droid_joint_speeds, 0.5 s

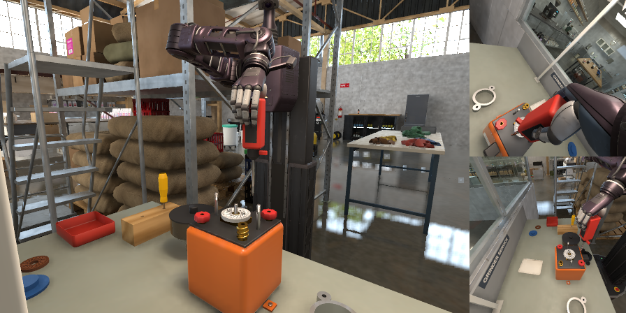R joints 101 -6 -98 96 62 -76 88, 443 200 387, 0 0 -100, 94 34 0, 35, tips 13 12 105, 16 60 106, 2 60 105, -10 60 102, -23 54 92. Torso joints 783. Base. Camera 909 504 409, -78 -60 -18, -61 79 0

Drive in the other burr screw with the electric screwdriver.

[0.00, -0.02, 0.00, 0.01, -0.01, -0.01, 0.03, 0.73, -0.007, -0.054, 0.032, 0.000, 0.030, 0.014, 0.000, 0.015, 0.008, 0.000, 0.004, 0.000, 0.000, 0.000, 0.000, 0.000, 0.000, 0.000, 0.000]
